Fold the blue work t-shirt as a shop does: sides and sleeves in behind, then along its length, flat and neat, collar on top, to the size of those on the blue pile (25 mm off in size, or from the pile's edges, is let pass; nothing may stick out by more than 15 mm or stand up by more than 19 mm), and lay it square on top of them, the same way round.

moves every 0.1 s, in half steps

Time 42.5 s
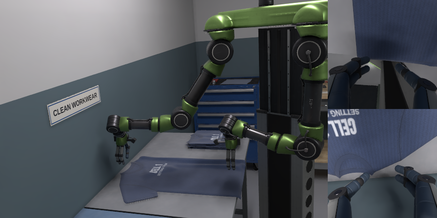C515 R429677665498600501469500405056t500463645i512536647m488536647e511619642 L568678620500600500531500595056t500537645i512464647m488464646e634635557

R502530502e498530500 L502532500e498532502
R504548500e498548500 L502550500e500548500
R504560500e498554500 L502562500e500556500
R502562500e498556500 L502564500e500556500
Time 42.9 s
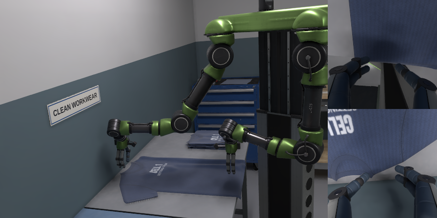C515 R429684665498600501469500405056t500463645i512536647m488536647e511625642 L568684621500600500531500595056t500537645i512464647m488464646e634641557

R502558500e498556500 L504560500e500556500
R502544500e498556500 L504546500e498556502
R502526500e500540500 L504528500e498542502
hold
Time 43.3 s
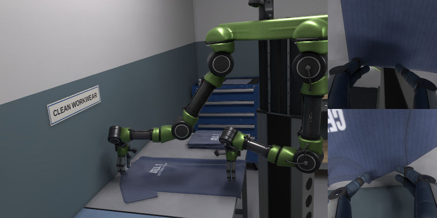C515 R429692665498600501469500405056t500463645i512536647m488536647e511634642 L568693621500600500531500595056t500537645i512464647m488464646e634650557

hold
hold
hold
R504504500 L502506500
R502510500 L502510498
